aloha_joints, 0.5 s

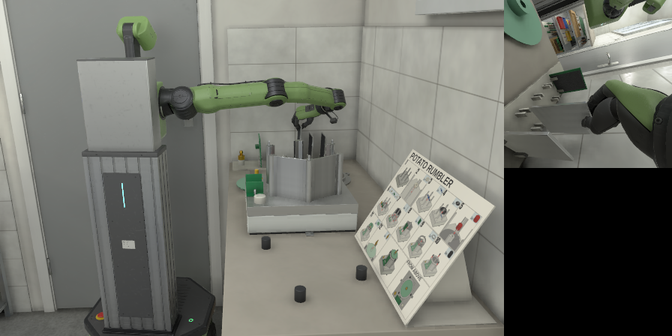R joints -36 100 36 104 17, 371 -603 936, 64 22 -73, -13 98 17, 0, tips 15 40 123, 24 52 125, 7 54 125, -10 43 55. Torso joints 546. Base. Camera -1591 -597 1360, 95 10 -30, 10 -99 -2
[-0.625, 1.746, 0.631, 1.822, 0.297, 0.00, 0.015, 0.040, 0.123, 0.024, 0.052, 0.125, 0.007, 0.054, 0.125, -0.010, 0.043, 0.055, 0.546, 0.000, 0.000, 0.000]

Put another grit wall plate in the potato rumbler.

[-0.630, 1.742, 0.636, 1.816, 0.290, 0.00, 0.025, 0.089, 0.086, 0.016, 0.025, 0.109, 0.004, 0.027, 0.106, -0.010, 0.042, 0.056, 0.573, 0.000, 0.000, 0.000]
